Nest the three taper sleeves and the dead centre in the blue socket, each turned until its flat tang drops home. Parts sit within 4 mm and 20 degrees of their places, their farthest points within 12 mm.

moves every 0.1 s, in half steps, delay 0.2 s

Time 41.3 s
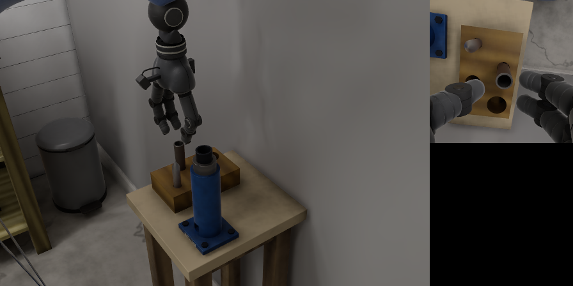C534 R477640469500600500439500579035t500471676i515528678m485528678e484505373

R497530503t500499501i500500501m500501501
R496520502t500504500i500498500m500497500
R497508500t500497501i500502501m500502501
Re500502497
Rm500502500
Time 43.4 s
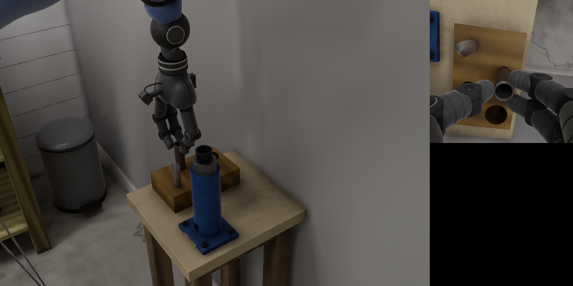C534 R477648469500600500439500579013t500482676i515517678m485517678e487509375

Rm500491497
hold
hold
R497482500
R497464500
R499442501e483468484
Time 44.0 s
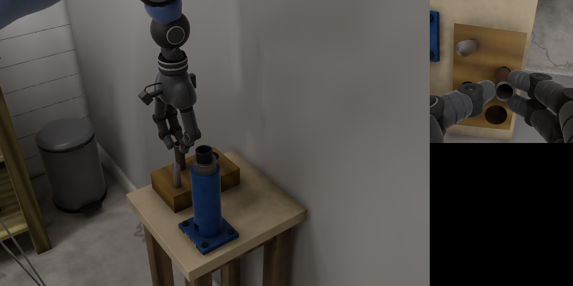C534 R477647469500600500439500579012t500482676i515517678m485517678e486508374

R499424501e475458479
R501408493e469452466
R505400483500498500500e465452456
R510400469501496501500e460456440
R514406456e458462433
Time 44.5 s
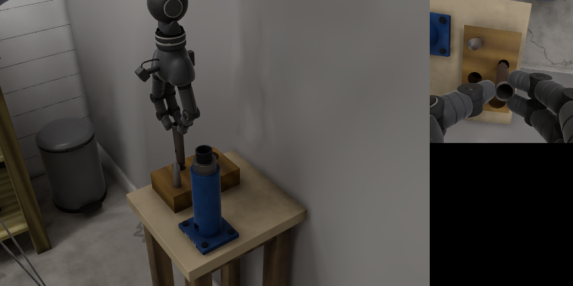C534 R477629468501600500439500579012t500482676i515517678m485517678e479497367

R520412447499496501500e458468430
R521414446499496501500e457472432
R521416443499496501500e457476432
R522418439500496500500e457480432
R525430430500496500500e458488430
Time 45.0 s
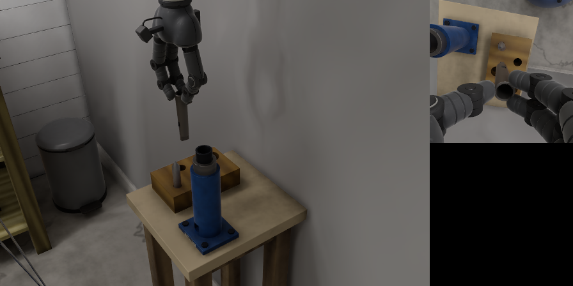C534 R483603453499600501436498577012t500482676i515517678m485517678e467487347

R530446421e461500430
R529468423499496501500e468510434
R526486428e477516443
R518496446497496500500e487516458
R513498466e492512473
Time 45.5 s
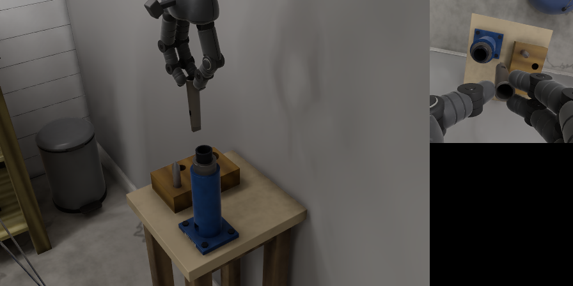C534 R490591435498600502433497575012t500482676i515517678m485517678e457488328

R504498484e495506487
Re500504494
hold
hold
R499502501500496500500
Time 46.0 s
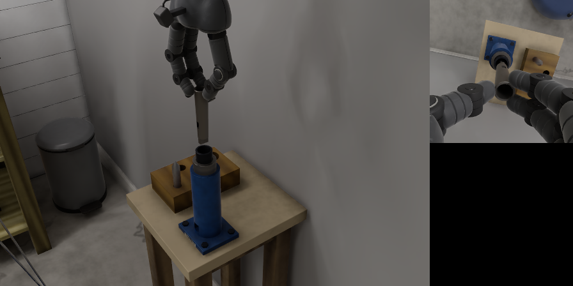C534 R493591428498600502432498574012t500482676i515517678m485517678e456489325

R499510504500492500500
R499518504
R497524503
R497528500
R497536500e513518495
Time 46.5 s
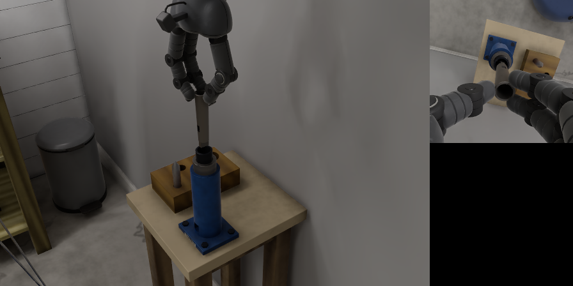C534 R493596428498600501430498571012t500482676i515517678m485517678e458491326

R496548502e516522498
R496556502e520530499
R496560502e523536497
R499558501e521534498
R497546500e517526497
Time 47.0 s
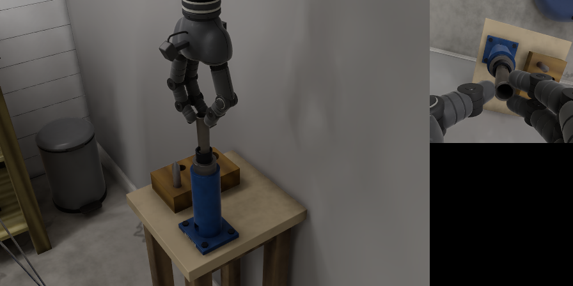C534 R493610428498600501430498571012t500482676i515517678m485517678e462496327

R496530502e511520497
R496518502e508516497
R496514502e506514497
hold
hold
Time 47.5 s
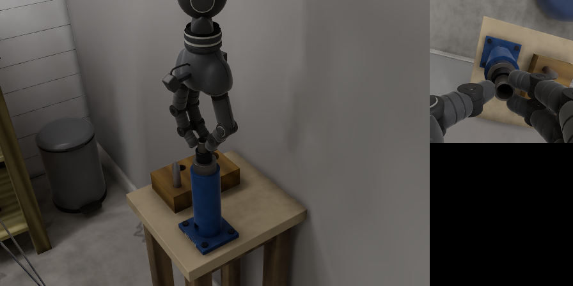C534 R493619428498600501430498571012t500482676i515517678m485517678e465500327

hold
R499500501
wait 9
Rt500510497i500490497m500490497
hold
Rt500506498i500494498m500494498
Rt500502499i500499499m500499499
R497498500t500499500i500501500m500502500
Rt500498500i500503500m500503500
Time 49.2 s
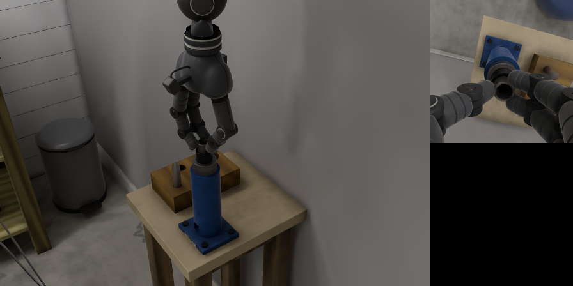C534 R493619428498600501430498571014t500481676i515518678m485518678e465501327

R497494503t500497500i500504500m500504500
R497482503t500495500i500506500m500506500
R496464504t500493500i500508500m500507500
R490444510500496500500i500506500
R479444525500492500500e488470513
R465478549499490499500t500498500e507474539
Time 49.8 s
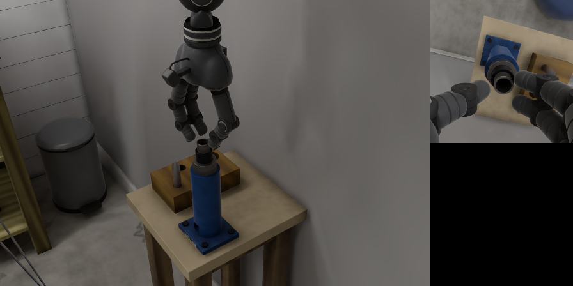C534 R492611429498600502429498570030t500473676i515526678m485526678e463498327

R453514571499488499500e527488559
R451540575500488500500e537502568
R454554566500488500500
R459568558501488499500
R466576545501488499500
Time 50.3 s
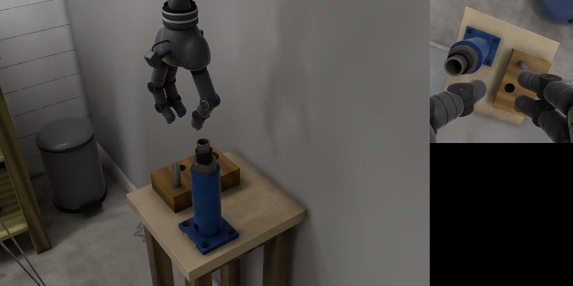C534 R481617445499600500422499563032t500472676i515527678m485526678e469494343

R475576529500488500500e537536543
R485570519500488500500e531534532
R492552509501490499500e522530515
R496532504501492499500
R496512502
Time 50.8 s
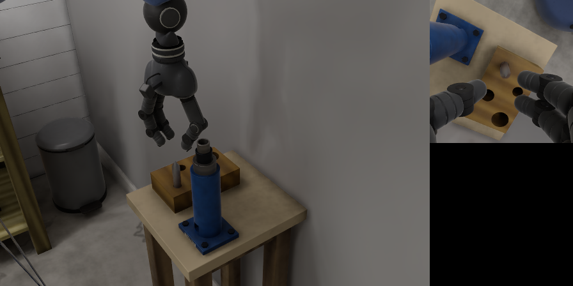C534 R476637453500600500415500553032t500472676i515527678m485526678e479501356

hold
hold
R499498501
R499502501t500504500i500496500m500496500
R499516501
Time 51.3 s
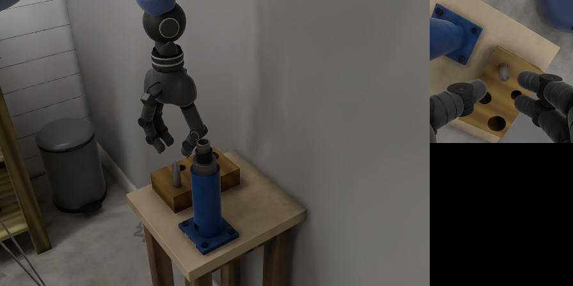C534 R476638453500600500415500552032t500472676i515527678m485526678e479503356

R499532501i500496500
R497548500t500502500
R497552500t500500501i500500501
R497542500t500502500i500499500m500499500
R497526500t500500501m500500501e514536494
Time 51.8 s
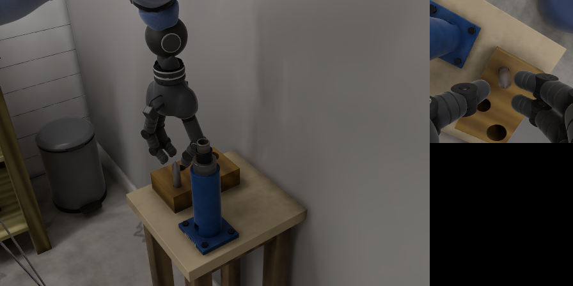C534 R476648453500600500415500552024t500476676i515523678m485523678e483509359

R496510502i500499500
Rt500499500
hold
hold
Rt500505500i500495500m500494500
hold
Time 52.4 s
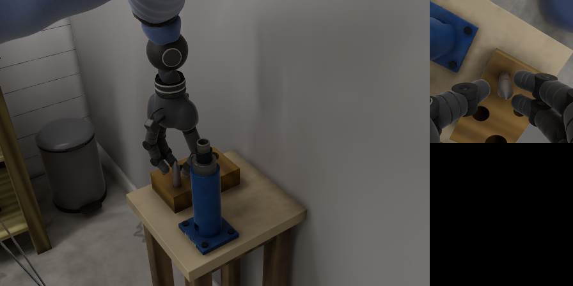C534 R476652453500600500415500552024t500476677i515523678m485523679e485513359

Rt500505500i500495500m500493499
Rt500505500i500495500m500493499
Rt500505500i500495500m500494500
Rt500505500i500495500m500495500
Rt500505500i500494500m500495500
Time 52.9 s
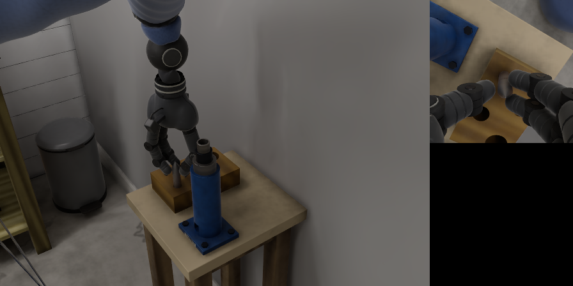C534 R476652453500600500415500552009t500483677i515516678m485514678e485513359

Rt500500499i500500499m500494500
Rt500504498i500497498m500497499
Rt500508496i500494497m500496497
Rt500510496i500492497m500496497
Rt500508497i500493498
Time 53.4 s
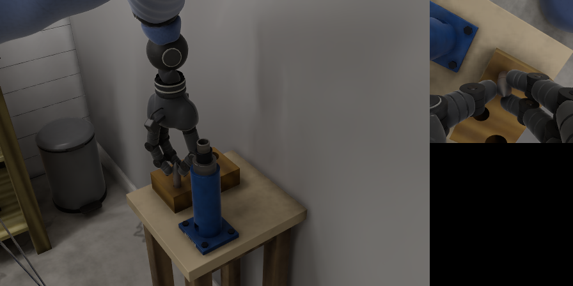C534 R476652453500600500415500552005t500485677i515514678m485510678e485513359

hold
hold
R499482501
R499464501
R497438500
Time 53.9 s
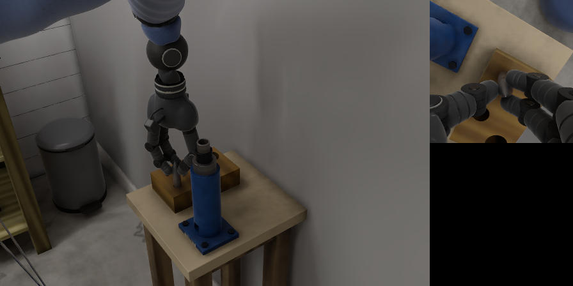C534 R476651453500600500415500552003t500486676i515514678m485510678e485513358

R497416500i500493497e472456474
R501400496t500509497i500492497m500495498e464446466
R508394488t500510496i500491497m500494498e459448459
R514392480500500503500e456454448
R519394471i500490496e454460443
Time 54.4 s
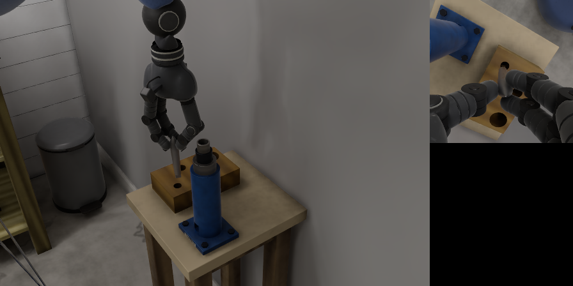C534 R478626451500600501415500552003t500486676i515514678m485510678e476501351

R523396467e454464443
R523398464499500501500e455468449
R526400461e456472448
R531408455499500501500e458476452
R537430447500500503500e463488452
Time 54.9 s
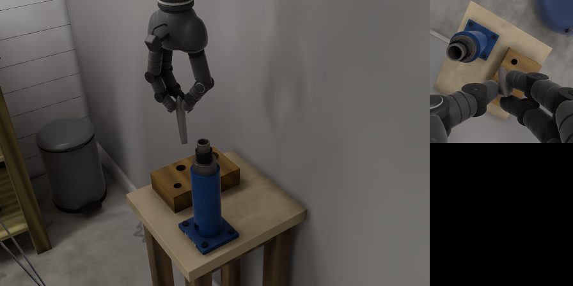C534 R484599440499600502415498552002t500486676i515514678m485509678e464491336

R538456442e473502453
R533480451e485510464
R522492465e494510478
R509498484e498506490
Re500504497
